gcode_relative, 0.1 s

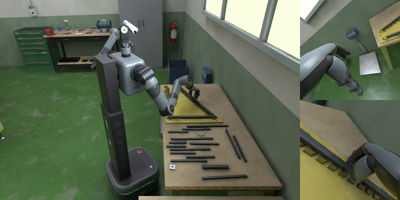R 586 -150 34, -1 -2 -100, 99 -15 0, 14, tips 17 32 123, 25 62 124, 6 62 124, -13 42 57. L 301 520 345, 6 -1 -100, -98 17 -6, 96, tips 17 13 122, 29 -106 123, 6 -107 125, -18 -107 121. Base. Camera -482 -1261 909, 42 75 -51, 86 -51 -4

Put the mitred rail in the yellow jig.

T1 G91 G1 X-0.2 Y0.2 Z-2.2 A0.0 B0.0 C0.0 S0.5
T1 M100 (thumb) -3.0 -15.2 10.4
T1 M100 (index) 0.0 8.3 4.1
T1 M100 (middle) 0.0 8.8 4.6
